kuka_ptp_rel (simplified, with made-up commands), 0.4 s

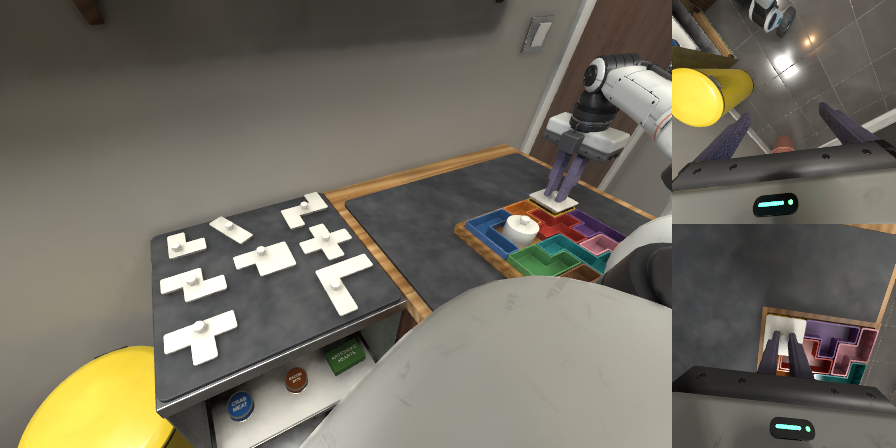R joints 98 101 -91 45 78 -90 -124, 149 -838 78, -5 -11 -99, -92 38 0, 16. L joints 11 111 -11 123 -72 79 -110, 322 416 127, 0 0 -100, -68 73 0, 128. Torso joints 359. Base. Head -48 40. Camera 127 -63 478, 52 -57 -64, -74 -67 0

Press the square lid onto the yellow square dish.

R: PTP_REL {A1 -0.29, A2 -0.02, A3 -2.78, A4 -0.21, A5 2.20, A6 2.11, A7 0.20}
R: GRIP(0.0)
L: PTP_REL {A1 -0.16, A2 -0.01, A3 0.21, A4 0.02, A5 0.00, A6 0.04, A7 0.09}
